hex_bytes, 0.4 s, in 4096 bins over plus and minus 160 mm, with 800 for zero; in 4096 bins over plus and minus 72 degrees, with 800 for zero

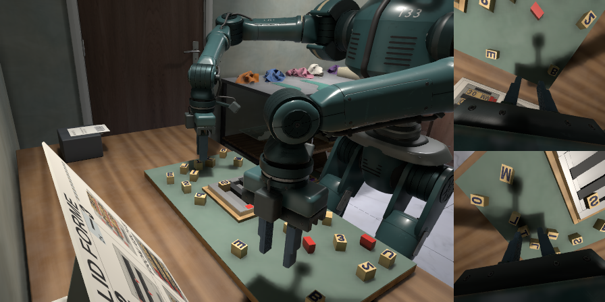R -56 348 812, -1 100 0, 25 0 -97, 32. L 87 320 386, 2 100 0, 72 -1 -69, 33. Base. Camera 423, 1 39 92, 100 -4 0

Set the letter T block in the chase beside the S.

7DD7638178017F973BB60800800800800800800B3B800800800
